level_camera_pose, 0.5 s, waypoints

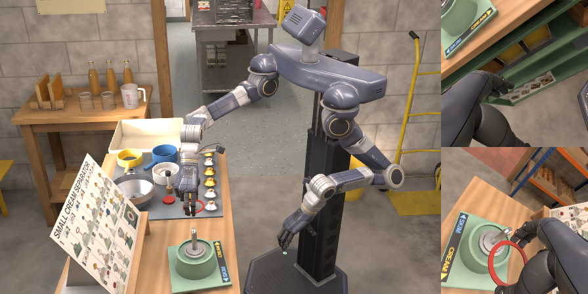R -109 885 1185, 1 100 0, -14 1 -99, 68, tips 16 4 124, 24 88 125, 6 87 125, -10 42 56, -22 41 51. L 255 1055 1207, 23 97 6, 96 -23 14, 96, tips 15 12 123, 21 -106 124, 4 -106 125, -13 -107 122, -28 -104 102. Base. Camera 1093, -1 49 87, 100 2 0
R473721546501600500486501401068t500500500i500500500m500500500r500500500l500500500 L564764552523597506596477514096t500500500i500500500m500500500r500500500l500500500 B500500500

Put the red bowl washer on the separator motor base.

R474729526500600500478500403053t500509500i499496500m500495499
